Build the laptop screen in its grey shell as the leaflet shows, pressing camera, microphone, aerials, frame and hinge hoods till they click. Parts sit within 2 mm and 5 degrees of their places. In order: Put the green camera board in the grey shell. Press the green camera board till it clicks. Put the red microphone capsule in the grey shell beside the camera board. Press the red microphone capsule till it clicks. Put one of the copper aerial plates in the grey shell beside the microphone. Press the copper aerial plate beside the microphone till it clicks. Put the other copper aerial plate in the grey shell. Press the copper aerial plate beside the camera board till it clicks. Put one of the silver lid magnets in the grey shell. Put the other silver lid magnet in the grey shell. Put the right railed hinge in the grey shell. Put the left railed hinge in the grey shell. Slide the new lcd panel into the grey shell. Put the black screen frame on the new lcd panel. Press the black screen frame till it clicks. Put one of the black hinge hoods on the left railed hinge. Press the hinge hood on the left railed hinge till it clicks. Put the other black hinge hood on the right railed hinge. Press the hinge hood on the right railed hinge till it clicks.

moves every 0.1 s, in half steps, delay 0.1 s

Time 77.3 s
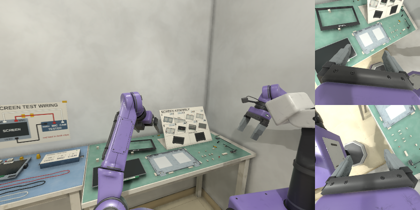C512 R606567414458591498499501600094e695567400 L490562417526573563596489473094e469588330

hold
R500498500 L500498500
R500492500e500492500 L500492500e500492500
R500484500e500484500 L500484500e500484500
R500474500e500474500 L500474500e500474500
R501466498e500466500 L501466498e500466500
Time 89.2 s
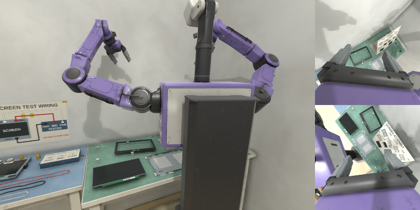C512 R559481477458591503510501599094e646482453 L444477493533573559592489462094e413503409

L494518513499498502460
L487540527496496502462
L479570544494492506500
L473594554493490507500
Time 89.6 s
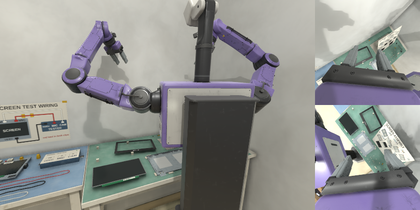C512 R559481477458591503510501599094e646482453 L442481495532574559592490463044e413504410

L468610558492490509500
L469616556492490509500
L471620550492490509500
L473622542492490509500
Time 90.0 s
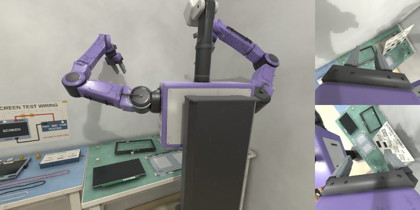C512 R559481477458591503510501599094e646482453 L437499505525578557595493469044e412510410

L476624534492492509500
L476626530494494510500
L478628524494494510500
L480630516495496508500
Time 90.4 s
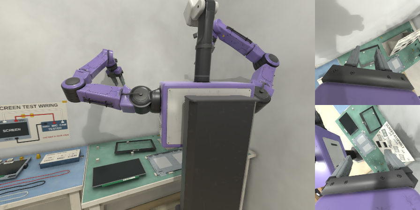C512 R559481477458591503510501599094e646482453 L433520511518582554596497474044e411515408

L483630508493496507500
L486630500493498507500
L490630494493498507500
L491630487495498508500
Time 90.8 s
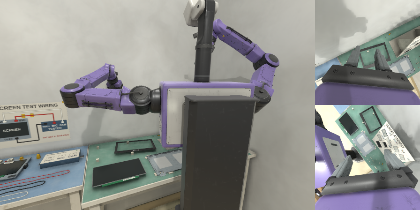C512 R559481477458591503510501599094e646482453 L430543513513585551597500476044e410521405

L496630481495500508500
L498630473493500507500
L501626465494502506500
L505626458495502504500
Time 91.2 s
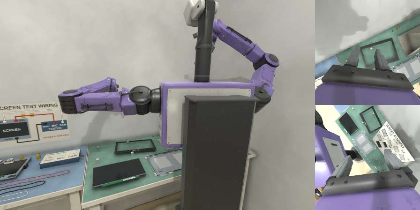C512 R559481477458591503510501599094e646482453 L429565510508587548597504476044e410527400

L508622450495504504500e504526460
L512620444493504503500e506526457
L516614437494504501500e508524453
L521610430496504500500
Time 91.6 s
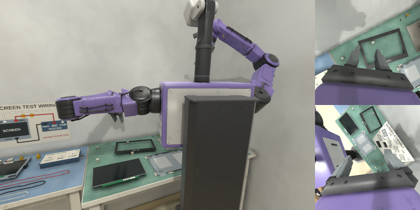C512 R559481477458591503510501599094e646482453 L430586501507589545596505474044e411532393

L526604422496506500500
L529598417495506497500
L534592413495506497500
L535584411496506495500
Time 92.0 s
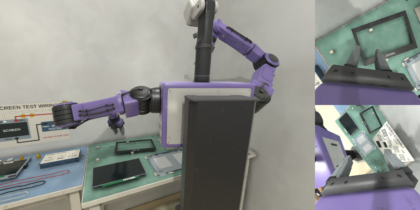C512 R559481477458591503510501599094e646482453 L435603488510590542596504471044e414537383

L533566422496506495500
L527546439
L515524465498502496500
L508512484
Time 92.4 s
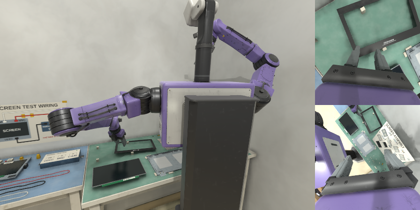C512 R559481477458591503510501599094e646482453 L440614476513591540595501468044e417539375

hold
hold
hold
hold
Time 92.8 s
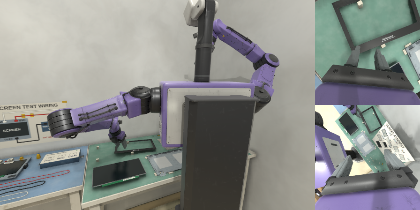C512 R559481477458591503510501599094e646482453 L441615475514591540595500468044e417539374

L498500499e493482507
Le486464515
Le482450522
Le482450524
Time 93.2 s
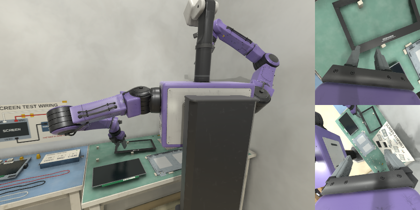C512 R559481477458591503510501599094e646482453 L440615474514591540595500468044e416535376

Le485454524
Le487456525
Le489462524
Le489464524
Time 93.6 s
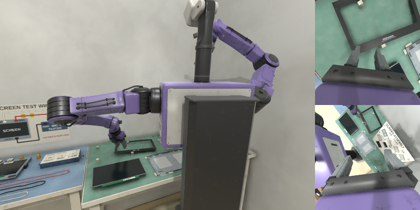C512 R559481477458591503510501599094e646482453 L440615474514591540595500468044e413527380

hold
hold
hold
hold
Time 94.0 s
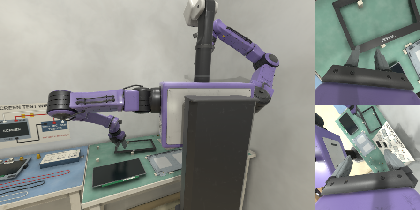C512 R559481477458591503510501599094e646482453 L440615475514591540595500468044e413524382

hold
R500500500497502501500
R497504498491506504500
R494506494480514509500
R488510490467526515500
R484512488451536521500
